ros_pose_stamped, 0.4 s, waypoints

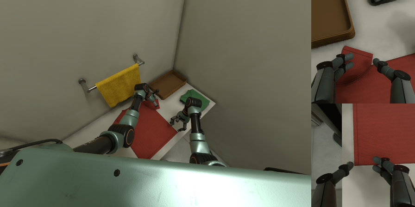R 402 -118 65, -30 29 -91, 69 72 0, 45, tips 0 -31 146, 12 30 147, -12 30 147. L 601 47 71, 20 -37 -91, -88 -47 0, 45, tips 0 31 145, 12 -30 146, -12 -30 146. Base. Head 5 57. Camera 125 6 790, 54 5 -84, 9 -100 0
right_pose: {position: {x: 0.4019, y: -0.1178, z: 0.0655}, orientation: {x: -0.365, y: -0.906, z: -0.081, w: 0.200}}
right_gripper: {position: 0.0445}
right_thumb: {thumb_x: 0.0000, thumb_y: -0.0314, thumb_z: 0.1457}
right_index: {index_x: 0.0115, index_y: 0.0302, index_z: 0.1467}
right_middle: {middle_x: -0.0115, middle_y: 0.0302, middle_z: 0.1467}
left_pose: {position: {x: 0.6008, y: 0.0466, z: 0.0711}, orientation: {x: 0.837, y: -0.503, z: 0.185, w: 0.109}}
left_gripper: {position: 0.0447}
left_thumb: {thumb_x: 0.0000, thumb_y: 0.0315, thumb_z: 0.1452}
left_index: {index_x: 0.0115, index_y: -0.0303, index_z: 0.1463}
left_middle: {middle_x: -0.0115, middle_y: -0.0303, middle_z: 0.1463}
base: {forward: 0.0000, left: 0.0000, turn_left: 0.000}
head: {pan: 0.087, tilt: 0.995}

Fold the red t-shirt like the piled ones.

right_pose: {position: {x: 0.4005, y: -0.1170, z: 0.0621}, orientation: {x: -0.364, y: -0.906, z: -0.082, w: 0.199}}
right_gripper: {position: 0.0448}
right_thumb: {thumb_x: 0.0000, thumb_y: -0.0317, thumb_z: 0.1457}
right_index: {index_x: 0.0115, index_y: 0.0306, index_z: 0.1467}
right_middle: {middle_x: -0.0115, middle_y: 0.0306, middle_z: 0.1467}
left_pose: {position: {x: 0.6017, y: 0.0458, z: 0.0676}, orientation: {x: 0.837, y: -0.503, z: 0.185, w: 0.109}}
left_gripper: {position: 0.0453}
left_thumb: {thumb_x: 0.0000, thumb_y: 0.0318, thumb_z: 0.1453}
left_index: {index_x: 0.0115, index_y: -0.0310, index_z: 0.1461}
left_middle: {middle_x: -0.0115, middle_y: -0.0310, middle_z: 0.1461}
base: {forward: 0.0004, left: 0.0000, turn_left: -0.001}
